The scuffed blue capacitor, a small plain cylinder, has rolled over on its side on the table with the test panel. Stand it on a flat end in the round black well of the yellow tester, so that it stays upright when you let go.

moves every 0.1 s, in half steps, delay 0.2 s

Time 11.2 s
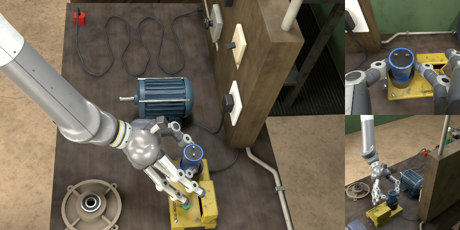C554 R527711367587550500499502400038t500466675i530595676m500527677r470595676e396610389

hold
hold
hold
Rt500515496m500477492
Rt500501500m500499500
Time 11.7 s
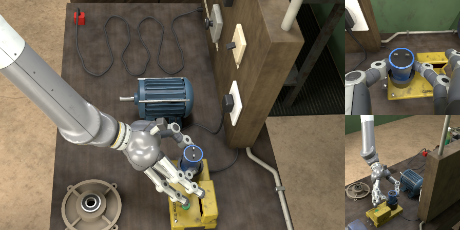C554 R527711367587550500499503400038t500466675i530595676m500527677r470595676e397611389

Rt500498500m500501500
Rt500497500m500502500
Rt500496500m500502500
Rt500492500i500509496m500510500r500509496
Rt500491500i500517491m500513500r500517491
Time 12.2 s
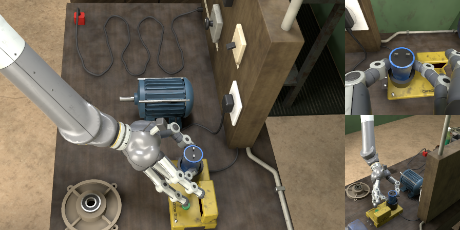C554 R527711367587550500499502400044t500463675i530595676m500531678r470595676e397611389

Rt500494500i500517490m500510500r500517490
Ri500516489r500516489
Ri500514489m500501500r500514489
R492494500i500511492r500511492
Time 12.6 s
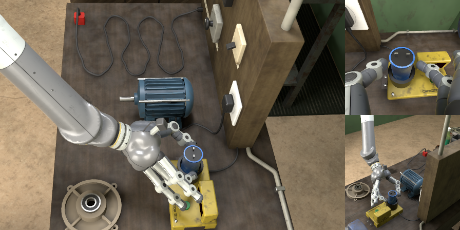C554 R527711367587550500499502400063t500456675i530611668m500542678r470611668e397611389

R477486499i500507495r500507495
R465476500
R453466499
R446456500i500501499r500501499
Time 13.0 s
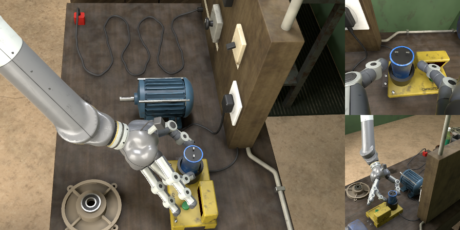C554 R523709367587550500499502400063t500456675i530625657m500542678r470625657e393607390

R442446499
R445442499e442446496
R453444499e448454493
R470462500e464464493
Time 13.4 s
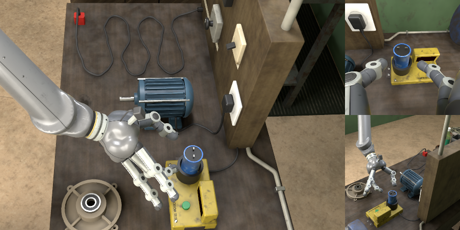C554 R510697367587550501499502400063t500456675i530623658m500542678r470623658e381595390

R489482499e483484496
Re496500501
hold
hold
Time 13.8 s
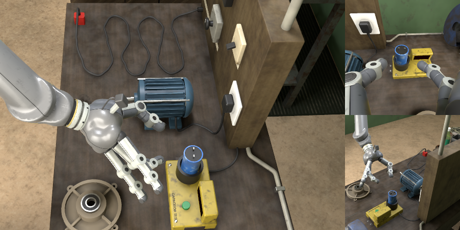C554 R506692367587550500499502400063t500456675i530623658m500542678r470623658e377590389

hold
hold
hold
hold
